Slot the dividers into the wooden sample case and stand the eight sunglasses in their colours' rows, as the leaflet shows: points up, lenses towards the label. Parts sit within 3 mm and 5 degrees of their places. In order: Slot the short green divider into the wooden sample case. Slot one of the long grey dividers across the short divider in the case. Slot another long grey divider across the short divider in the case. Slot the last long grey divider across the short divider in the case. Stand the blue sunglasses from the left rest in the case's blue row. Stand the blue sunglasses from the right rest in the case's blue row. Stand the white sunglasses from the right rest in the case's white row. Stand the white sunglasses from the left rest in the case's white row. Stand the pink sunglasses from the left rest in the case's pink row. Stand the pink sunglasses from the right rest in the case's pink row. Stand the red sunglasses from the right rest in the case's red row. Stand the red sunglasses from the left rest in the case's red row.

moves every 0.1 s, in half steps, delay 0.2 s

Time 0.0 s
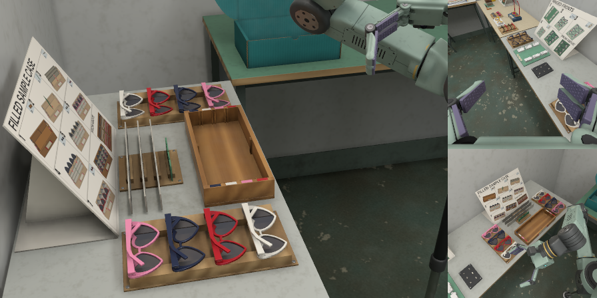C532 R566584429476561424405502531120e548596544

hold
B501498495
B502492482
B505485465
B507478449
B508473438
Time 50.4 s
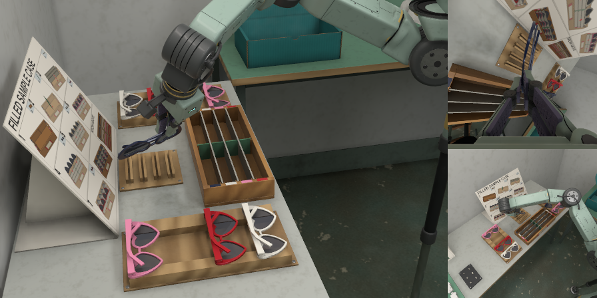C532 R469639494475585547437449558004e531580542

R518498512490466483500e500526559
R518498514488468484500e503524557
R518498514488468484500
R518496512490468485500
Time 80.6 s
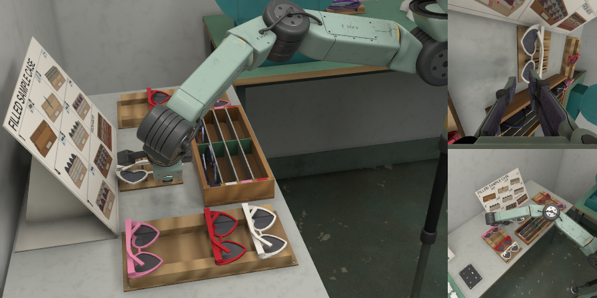C532 R466659483488574566487433573023e526599515

hold
R499518513509500499500
R497534527516500501500
R496542532516500501500
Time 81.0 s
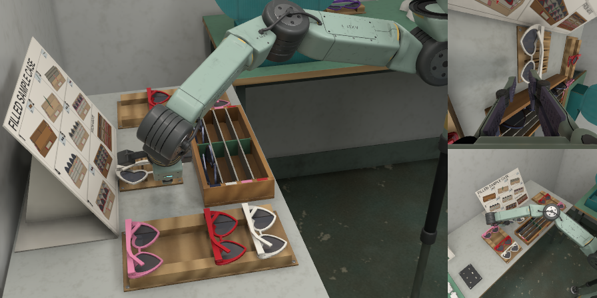C532 R466659483488574566487433573023e525599516

R494534533
R495524531
R495514528500500500478
R499506516
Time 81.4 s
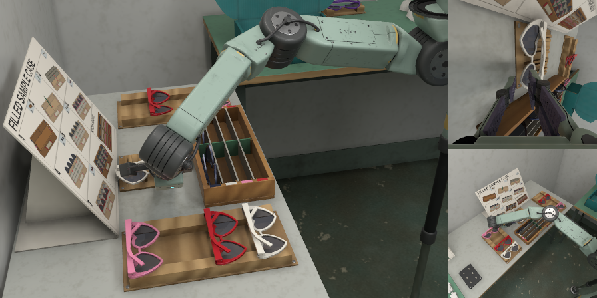C532 R466666489488568572487427567023e524603516

hold
R500498500
hold
hold
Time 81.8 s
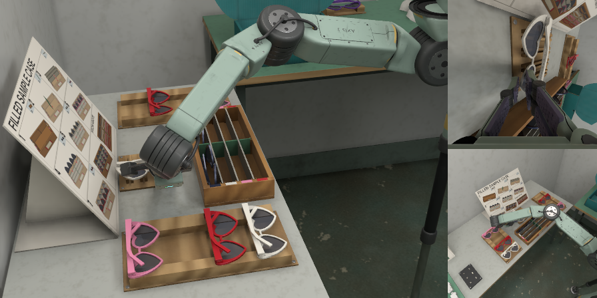C532 R465668493488568572487427567011e524603519

hold
R500478497
R499454496
R501438494496494498500
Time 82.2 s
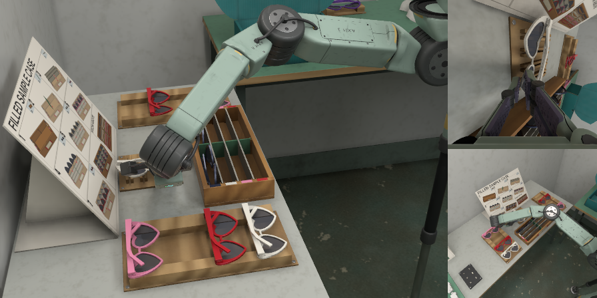C532 R465667493488568573487426566009e524603519

R502438499494490495500
R505440507491482491500
R504446512491474487500
R505452514490468485500
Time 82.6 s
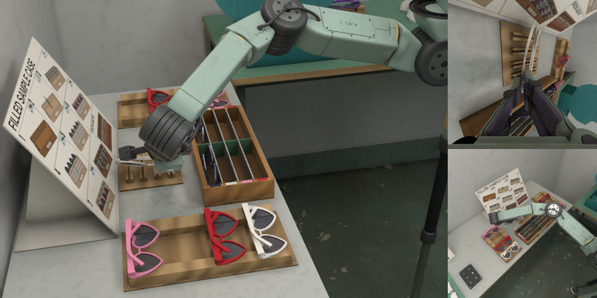C532 R465657492486569571484428567004e525597521

R506452515488468484500
R507456517488468484500
R508460521488468484500
R510468527490468483500
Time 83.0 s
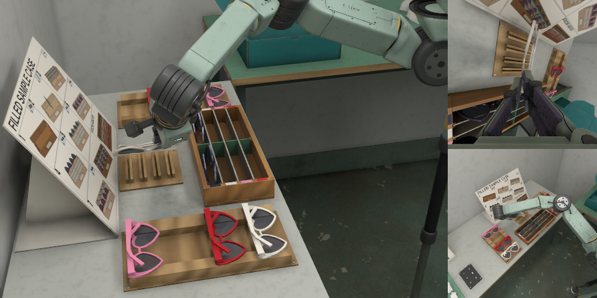C532 R466646495479576562463435566004e528587532

R513478532490468483500e516484574
R515488538488468484500e511502585
R517494544488468484500e517502586
R516496547488468484500e527488579
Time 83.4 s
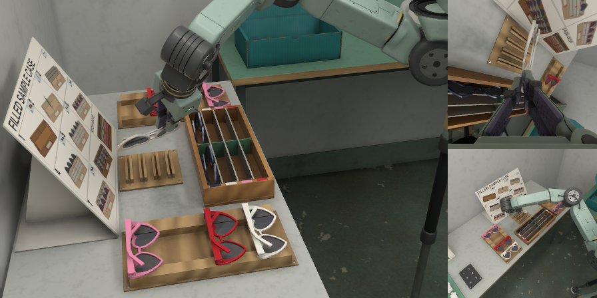C532 R468639500475582551441445560004e531580545

R520496545488468484500e532484573
R520498545488468484500
R520498545488468484500
R518498546487468482500
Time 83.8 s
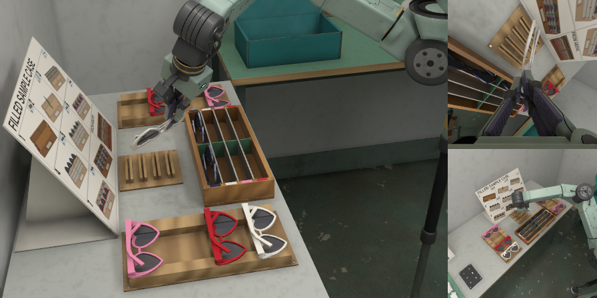C532 R472638509474589538423458548004e536579562

R520498545490468483500
R518498546490466483500
R520496545488466484500
R518498546488468484500
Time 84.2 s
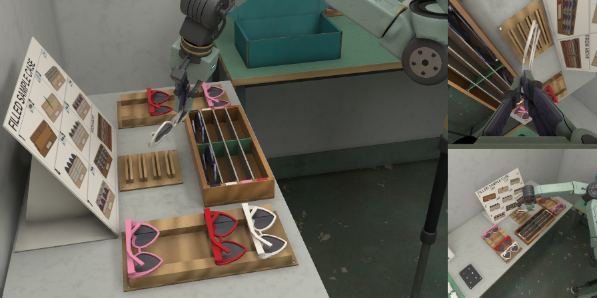C532 R476638518478594525410471531004e542580576

R521498547488468484500
R521498547490468483500
R521496547490468483500
R521498547490468483500
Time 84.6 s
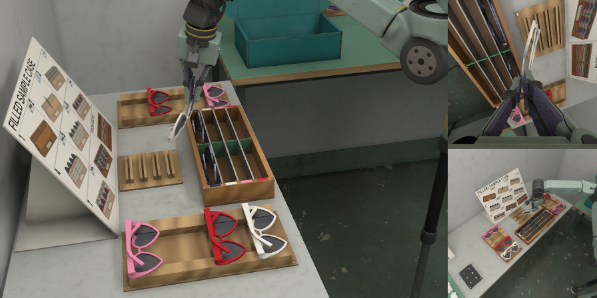C532 R480637527484598512402483511004e549585588

R520500545488468484500
R521506547488468484500
R519514548490470485500
R517518542492476486500
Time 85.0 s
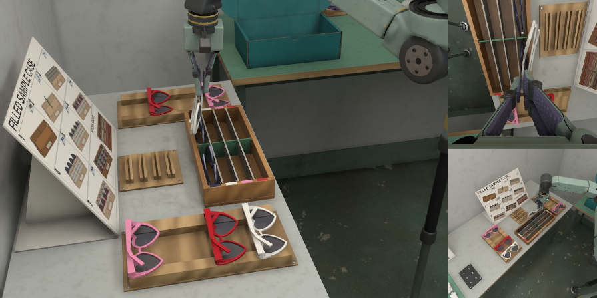C532 R484637537494600502401494488004e553590596

R513516532495482489500
R508510519497490495500
R503504508499496498500
hold
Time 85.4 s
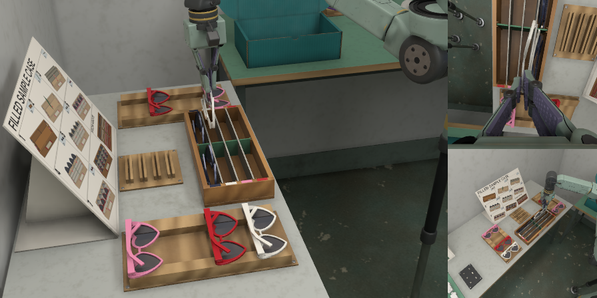C532 R488640545504600495404502471004e556596602

hold
R502518499505500504500
R504536499509500506500
R504544499509500506500
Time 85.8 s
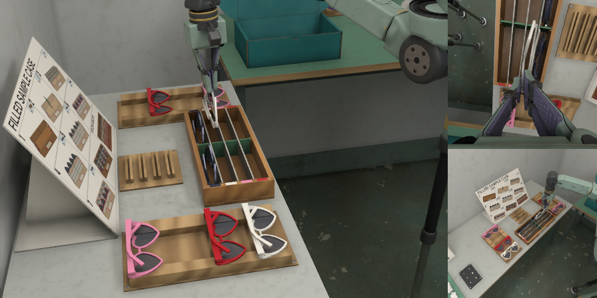C532 R488640546505600495405503469004e557596602

R500538500
R497536500
R497538500
R499540498
